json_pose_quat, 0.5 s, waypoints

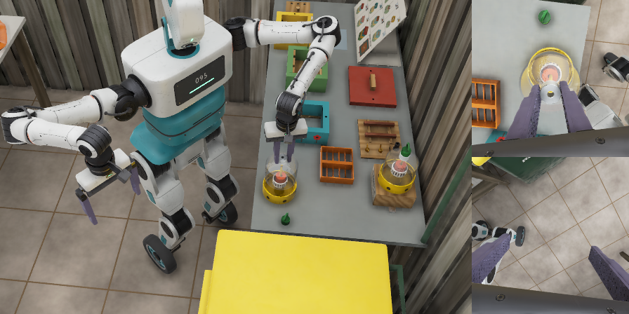R 320 -452 390, 0 0 -100, 0 -100 0, 128. L 413 114 190, 0 0 -100, -57 -82 0, 31. Base. Camera 1113 -739 1549, -46 42 -78, 68 73 -1
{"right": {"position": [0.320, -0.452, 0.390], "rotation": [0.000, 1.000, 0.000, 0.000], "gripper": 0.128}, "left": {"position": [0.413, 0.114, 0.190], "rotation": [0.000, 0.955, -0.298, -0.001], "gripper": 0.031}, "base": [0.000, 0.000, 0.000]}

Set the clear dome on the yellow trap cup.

{"left": {"position": [0.412, 0.115, 0.184], "gripper": 0.023}}
